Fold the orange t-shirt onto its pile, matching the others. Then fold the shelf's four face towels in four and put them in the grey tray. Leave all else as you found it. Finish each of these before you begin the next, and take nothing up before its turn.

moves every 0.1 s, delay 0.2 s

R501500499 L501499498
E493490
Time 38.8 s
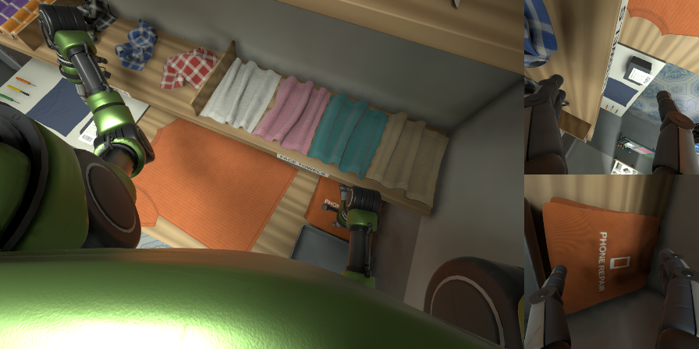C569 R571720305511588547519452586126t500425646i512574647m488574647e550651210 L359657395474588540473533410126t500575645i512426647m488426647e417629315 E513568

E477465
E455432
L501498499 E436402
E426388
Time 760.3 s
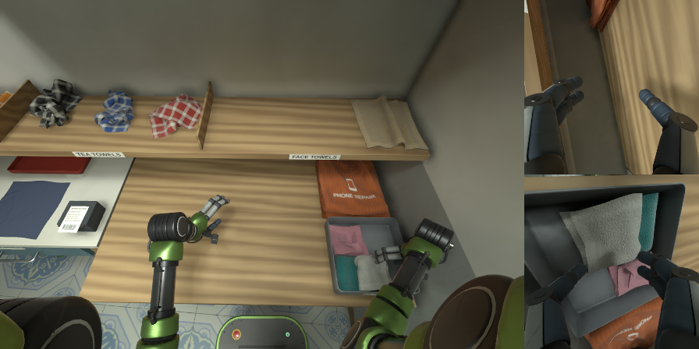C555 R607714310460592503409460507073t500455645i512544646m488545647e555658246 L462684342550550571471587460079t500549646i512452647m488453647e442656225 E500554

hold
hold
hold
R499499499
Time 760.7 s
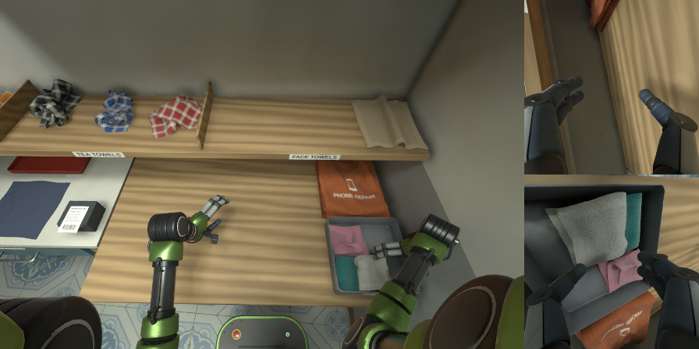C555 R605711312454589503412454505072t500455645i512544646m488544647e556658248 L462684342550550571471587460079t500549646i512452647m488453647e442656225 E500554

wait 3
R499500502t500509500i500492500m500492500
R498501506500500501500t500512500i500488500m500488500
R497502510500499502500t500512500i500488500m500488500
R496504514500499504500t500505500i500496500m500496500
R495506518500499505500t500502500i500498500m500497500
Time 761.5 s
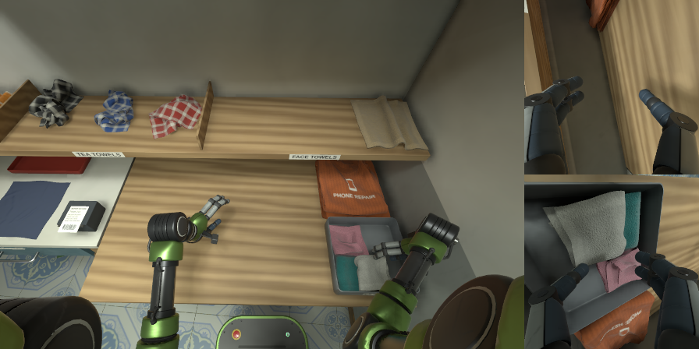C555 R604711313453588503412453506056t500463645i512536647m488537647e557658249 L462684342550550571471587460079t500549646i512452647m488453647e442656225 E500554

R493508521500499505500t500505499i500496499m500495499
R492510521500499505500t500513497i500490498m500490498
R491511520501499506500t500503500i500498500m500497500
R490513518501498506500t500497501i500502501m500502501
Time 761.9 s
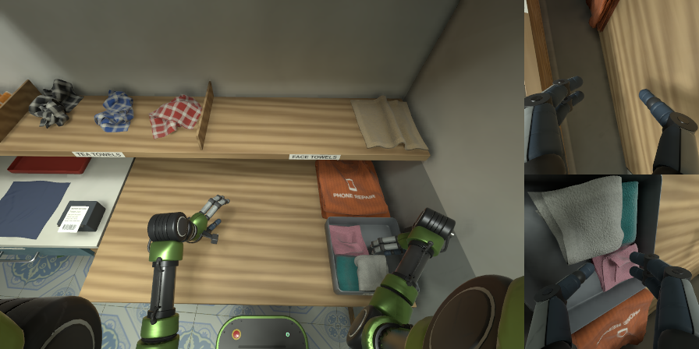C555 R603713318449586502414449505048t500467645i512532646m488532647e560657252 L462684342550550571471587460079t500549646i512452647m488453647e442656225 E500554

R490514516501498506500t500493502i500504501
R489517515500498506500
R488519514500499507500
R487520511500499507500
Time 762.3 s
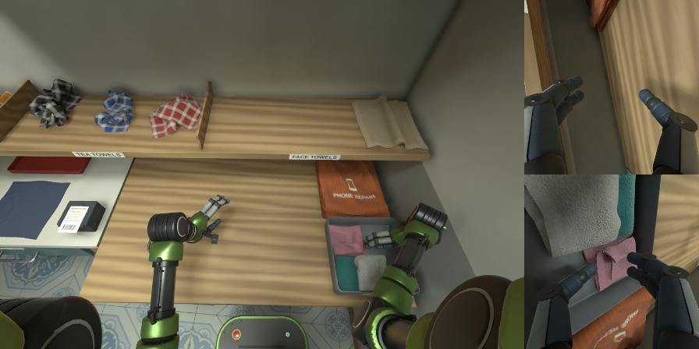C555 R599718325443582501418443503045t500469645i512530646m488530647e563656258 L462684342550550571471587460079t500549646i512452647m488453647e442656225 E500554

R486520509501499507500
R486518506
R487515504
R489510503
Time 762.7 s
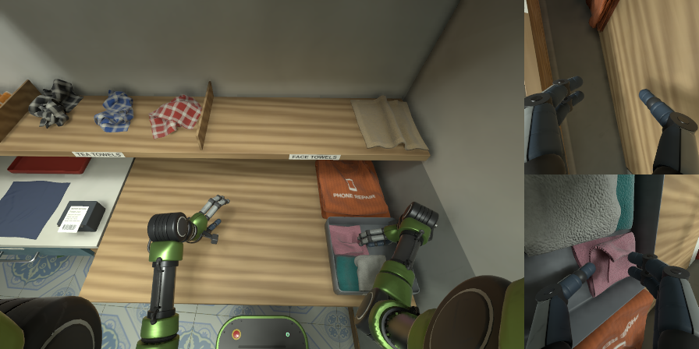C555 R595724329437577500423437501046t500468646i512531646m488531647e565655261 L462684342550550571471587460079t500549646i512452647m488453647e442656225 E500554

R490507501
R493504500
hold
hold
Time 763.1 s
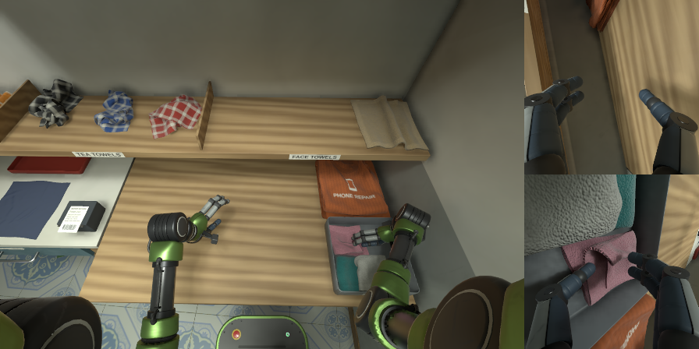C555 R592728330436577501423436501046t500468646i512531646m488531647e565655261 L462684342550550571471587460079t500549646i512452647m488453647e442656225 E500554

hold
R499500499
R498500498
R496500497
R494500497
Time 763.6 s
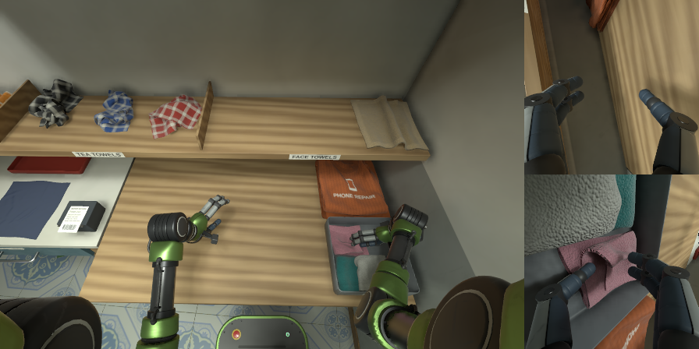C555 R591728330436577501423436501046t500468646i512531646m488531647e565655261 L462684342550550571471587460079t500549646i512452647m488453647e442656225 E500554

R492501496
R491501496500500501500
R490501496
R490500497
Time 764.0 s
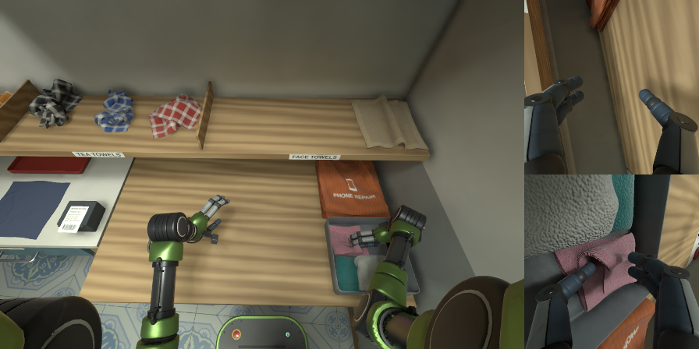C555 R589729329436577501423436501046t500468646i512531646m488531647e563656260 L462684342550550571471587460079t500549646i512452647m488453647e442656225 E500554

R489499497
R488499498
R488499498
R489500498
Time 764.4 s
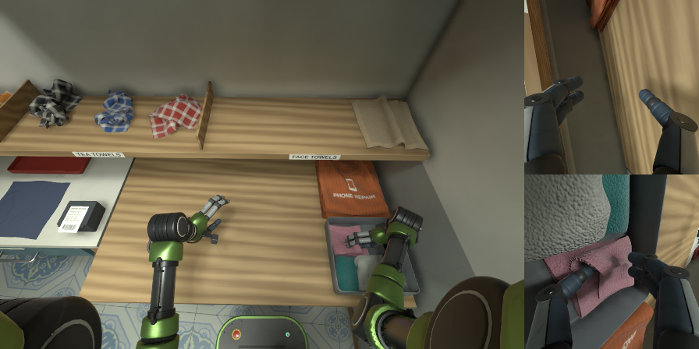C555 R586729329435576501424435501046t500468646i512531646m488531647e562656258 L462684342550550571471587460079t500549646i512452647m488453647e442656225 E500554

R490499499
R490499499
R491496500
R492494501
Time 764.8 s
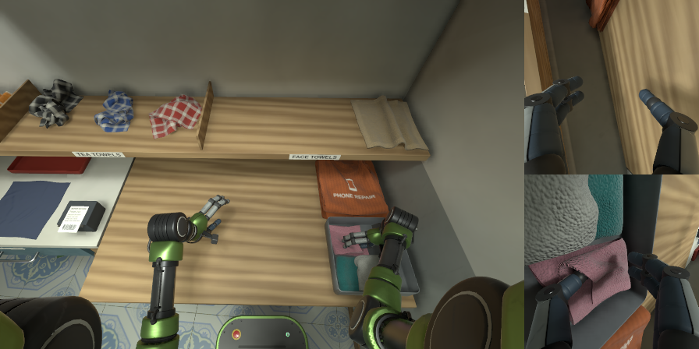C555 R583729329435576501424435501046t500468646i512531646m488531647e561657257 L462684342550550571471587460079t500549646i512452647m488453647e443656225 E500554

R494491502
R495491503
R496491504
R497492505
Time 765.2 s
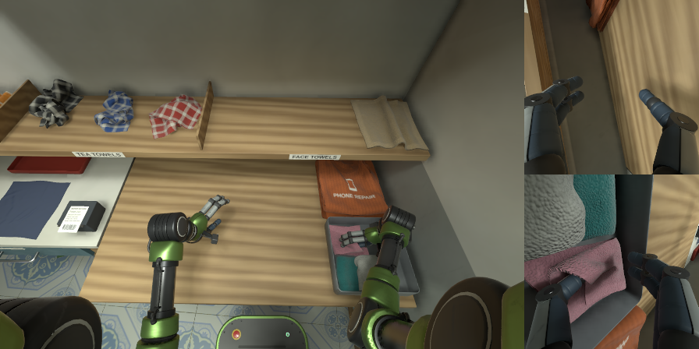C555 R581727329435576501424435501046t500468646i512531646m488531647e560657256 L462684342550550571471587460079t500549646i512452647m488453647e442656225 E500554

R499492506
R500493505
R500495504
R499496503
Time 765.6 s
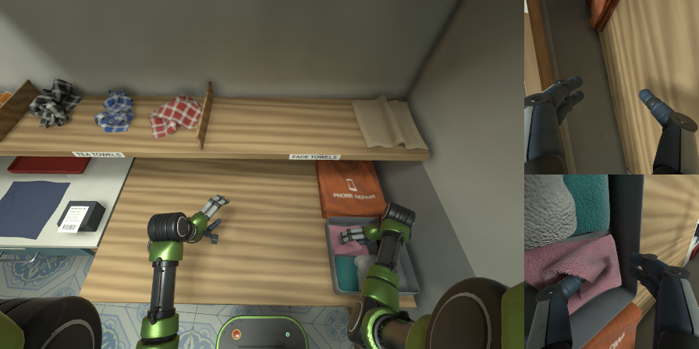C555 R580724331435576501424435501046t500468646i512531646m488531647e560657257 L462684342550550571471587460079t500549646i512452647m488453647e443656225 E500554

hold
hold
R500499500
hold
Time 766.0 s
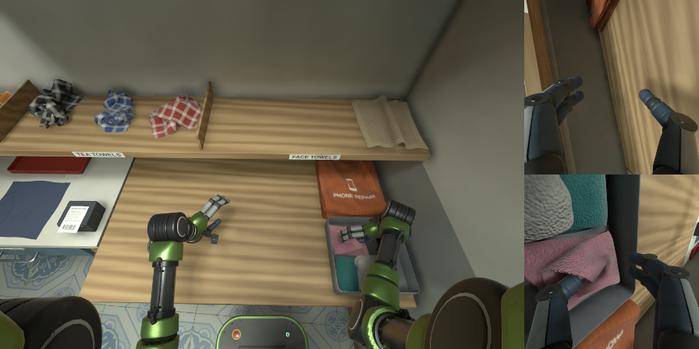C555 R580724332435576501424435501046t500468646i512531646m488531647e560656257 L462684342550550571471587460079t500549646i512452647m488453647e442656225 E500554

hold
R501500499t500505500i500496500m500495500
R503500499500500499500i500495500
R503501499t500505500m500494500
R504501499t500506500i500495500m500494500
R503501499t500506500i500495500m500494500
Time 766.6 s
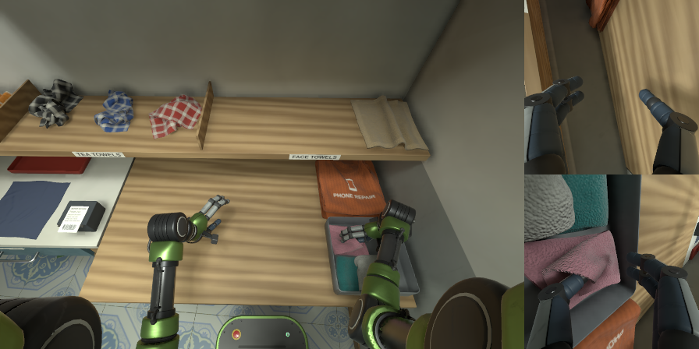C555 R580724332436577501423436501037t500472646i512527646m488526647e560656258 L462684342550550571471587460079t500549646i512452647m488453647e442656225 E500554

R503501499t500506500i500495500m500494500
R503501499t500506500i500495500m500494500
R503502499t500506500i500495500m500494500
R503502499t500506500i500495500m500494500
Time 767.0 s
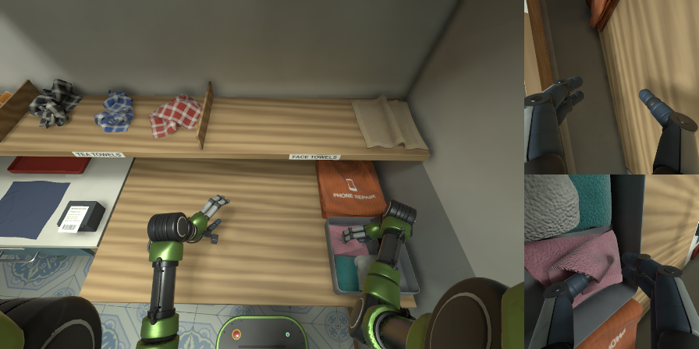C555 R581724332436577501423436501024t500479646i512522646m488520647e561656258 L462684342550550571471587460079t500549646i512452647m488453647e442656225 E500554

R503502499t500506500i500495500m500494500
R503501499t500506500i500495500m500494500
R503501499t500506500i500495500m500494500
R503502499t500506500i500495500m500494500
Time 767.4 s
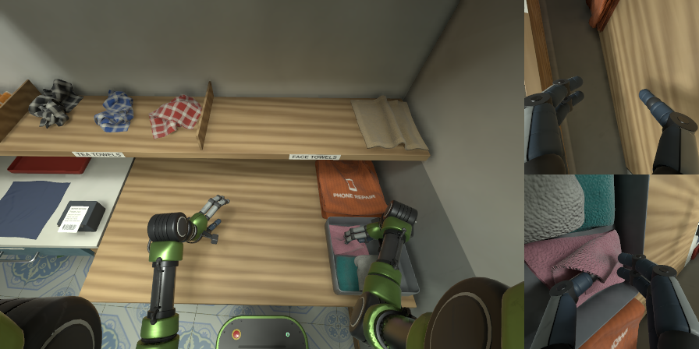C555 R582725332436577501423436501013t500486646i512517646m488514647e561656259 L462684342550550571471587460079t500549646i512452647m488453647e442656225 E500554

R503502499t500506500i500495500m500494500
R502502499t500506500i500495500m500494500
R502501499t500506499i500495500m500493499
Rt500507499i500495500m500492499
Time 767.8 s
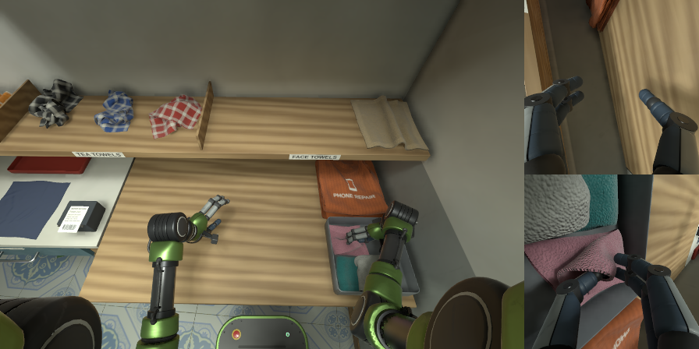C555 R584726332436577501423436501000t500492646i512511647m488508648e562656259 L462684342550550571471587460079t500549646i512452647m488453647e442656225 E500554

Rt500503499i500494500m500495499
Ri500493499m500496498
Ri500492499
Rt500506497i500496498m500494497
Rt500514494i500491496m500488496
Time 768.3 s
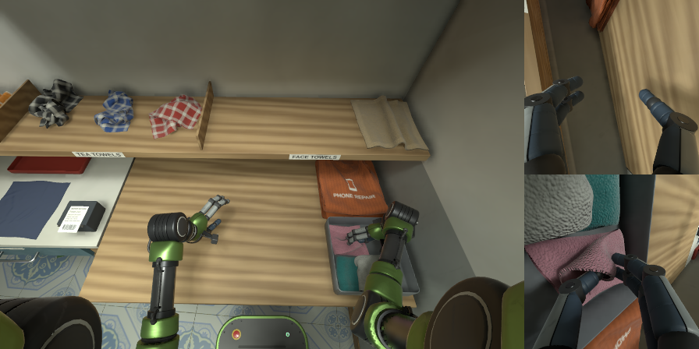C555 R584726332436577501423436501000t500491647i512507648m488507648e562656259 L462684342550550571471587460079t500549646i512452647m488453647e442656225 E500554

Rt500521489i500486492m500483492
Rt500526485i500481490m500479489
hold
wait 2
R500498499
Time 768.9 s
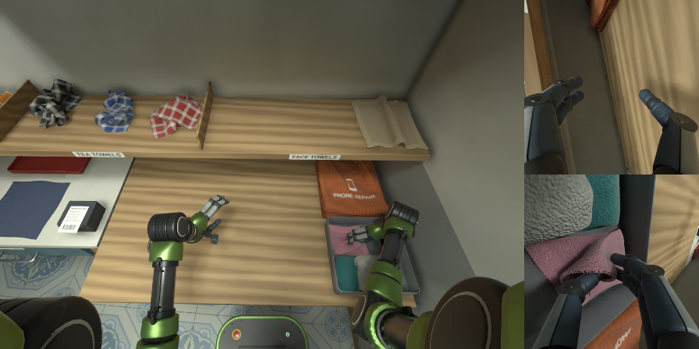C555 R584726332436577501423436501000t500493647i512507647m488505648e562656259 L462684342550550571471587460079t500549646i512452647m488453647e442656225 E500554

R500496499
R501494498
R503493497
R505493497
R506493497
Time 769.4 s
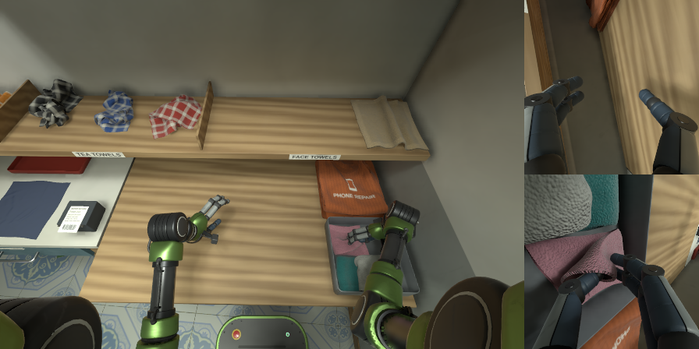C555 R584725332436577501423436501000t500493647i512507647m488505648e562656259 L462684342550550571471587460079t500549646i512452647m488453647e442656225 E500554

R508493498
R509494499
R509495499
R509497500
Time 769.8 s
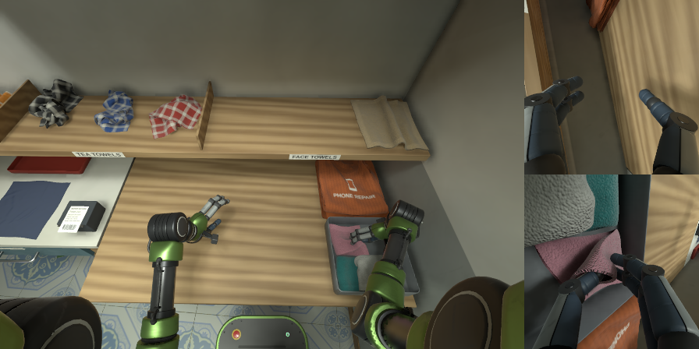C555 R587723331436577501423436501000t500493647i512507647m488505648e563656259 L462684342550550571471587460079t500549646i512452647m488453647e442656225 E500554

R507498500
R506498500
hold
hold
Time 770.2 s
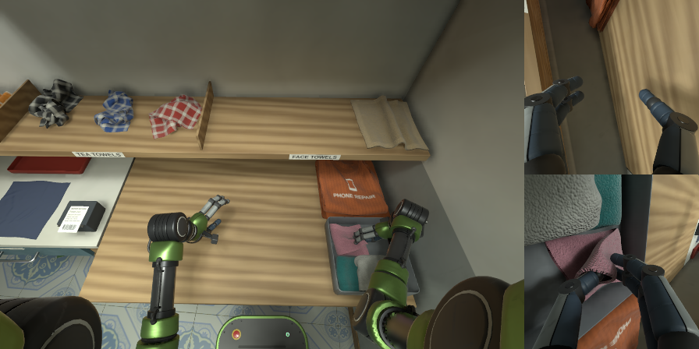C555 R589722332436577501423436501000t500493647i512507647m488505648e564656261 L462684342550550571471587460079t500549646i512452647m488453647e442656225 E500554

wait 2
R500501499
R501502498
R502503498
R502505497
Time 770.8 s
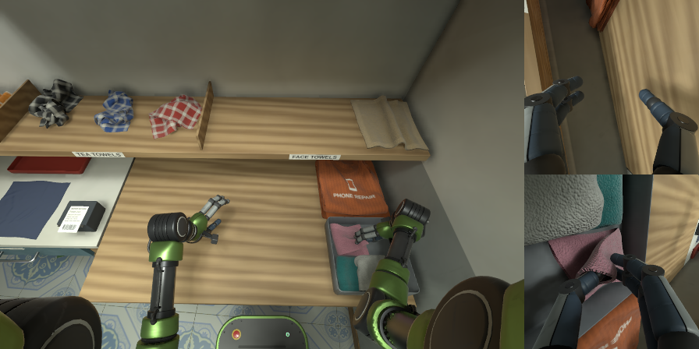C555 R590722332436577501423436501000t500493647i512507647m488505648e564655261 L462684342550550571471587460079t500549646i512452647m488453647e442656225 E500554

R503506497
R503508497
R504509498
R504510499
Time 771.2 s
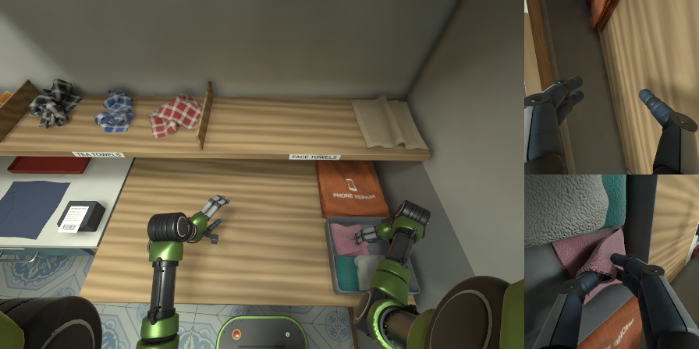C555 R591724331436577501423436501000t500493647i512507647m488505648e565655261 L462684342550550571471587460079t500549646i512452647m488453647e442656225 E500554

R504510499501501499500
R504510500
R503510500500501498500
R502510500500500498500
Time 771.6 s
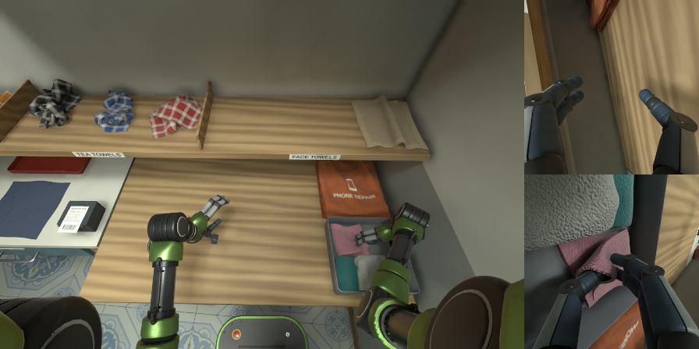C555 R592728331436577501423436501000t500493647i512507647m488505648e565655262 L462684342550550571471587460079t500549646i512452647m488453647e442656225 E500554

R501509500500500497500
R500508500500500497500
R500506500500500497500
R500504500
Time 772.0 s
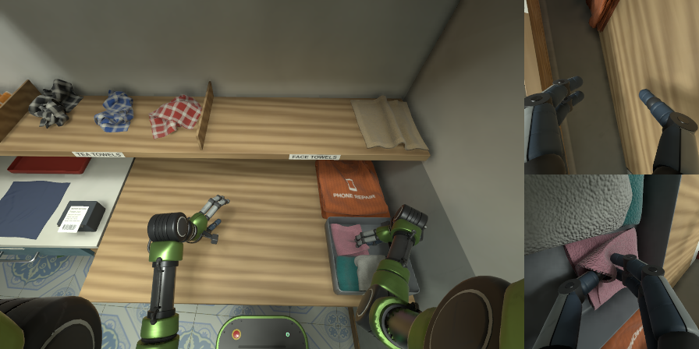C555 R593731331438578501422438501000t500493647i512507647m488505648e566655262 L462684342550550571471587460079t500549646i512452647m488453647e442656225 E500554

hold
hold
hold
hold
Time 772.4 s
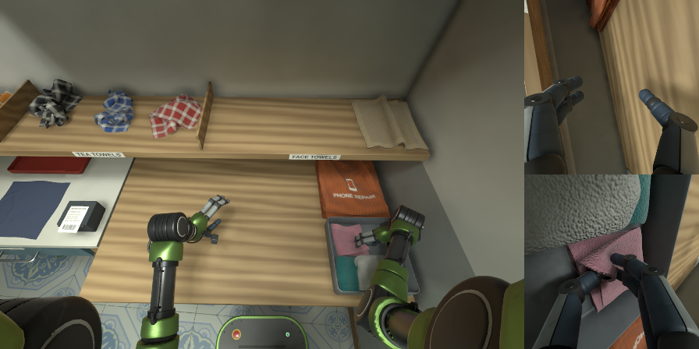C555 R593732331439579501421439501000t500493647i512507647m488505648e566655262 L462684342550550571471587460079t500549646i512452647m488453647e442656225 E500554

R499499497500500499500
R499499496
R499499494500499498500
R499499493500499497500
R499499491500499496500
R499500491500500496500
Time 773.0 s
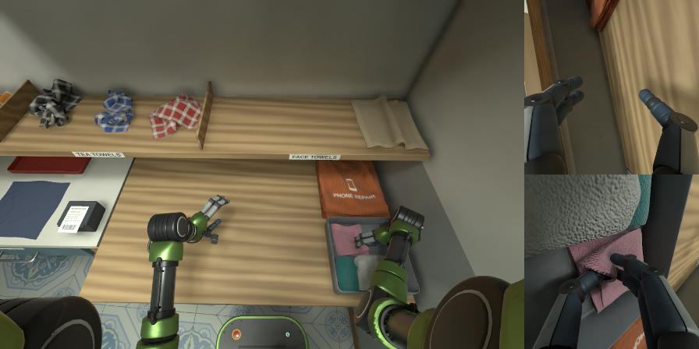C555 R593732331440580501420440501000t500493647i512507647m488505648e565655261 L462684342550550571471587460079t500549646i512452647m488453647e442656225 E500554

R498501492500500496500
R499500494
R499501495500500498500
R499500497
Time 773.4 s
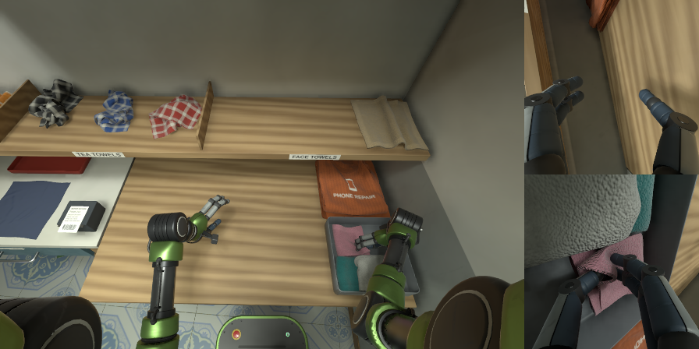C555 R593733328444583501417444501000t500493647i512507647m488505648e562656258 L462684342550550571471587460079t500549646i512452647m488453647e442656225 E500554

R499500498500500499500
hold
hold
hold
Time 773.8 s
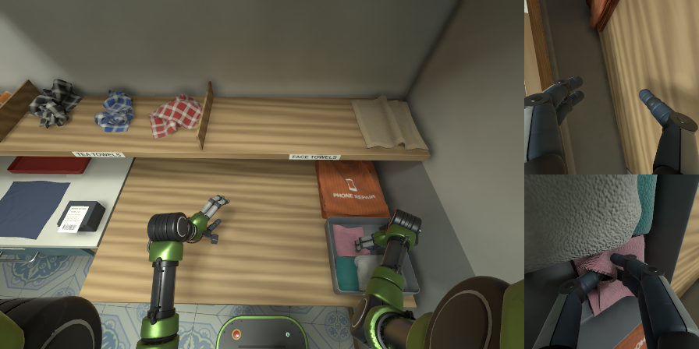C555 R593733327445584501416445501000t500493647i512507647m488505648e562656257 L462684342550550571471587460079t500549646i512452647m488453647e442656225 E500554

R500500499501500495500t500521488i500485492m500484491
R501501499501500489500t500504495i500500497m500500497
R501501499500500484500t500484499i500516499m500518499
R501500499500500481500t500477500i500522500m500524500
